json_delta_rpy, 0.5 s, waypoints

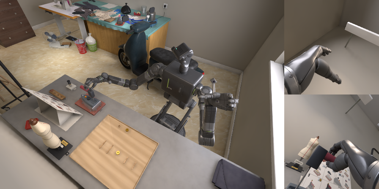R 573 -558 219, 92 16 -35, 35 6 94, 25, tips 16 26 124, 24 66 125, 6 66 125, -10 43 56, -22 42 51. L 412 309 663, 84 -32 44, 0 -81 -59, 96, tips 15 12 123, 21 -106 124, 4 -106 125, -13 -107 122, -28 -104 102. Base. Camera 902 328 1088, -52 -43 -74, -67 74 3

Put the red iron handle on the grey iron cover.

{"right": {"position": {"x": 2.7, "y": 0.1, "z": -24.9}, "rotation": {"roll": -0.2, "pitch": 0.5, "yaw": 3.1}, "grip": 0.11, "thumb": {"thumb_x": 2.5, "thumb_y": 30.3, "thumb_z": -11.1}, "index": {"index_x": -2.0, "index_y": -15.2, "index_z": -4.9}, "middle": {"middle_x": -0.6, "middle_y": -14.0, "middle_z": -5.7}, "ring": {"ring_x": -0.1, "ring_y": 0.3, "ring_z": -0.1}, "little": {"little_x": 0.7, "little_y": -0.8, "little_z": 0.6}}, "left": {"position": {"x": -0.1, "y": 0.1, "z": 0.0}}}
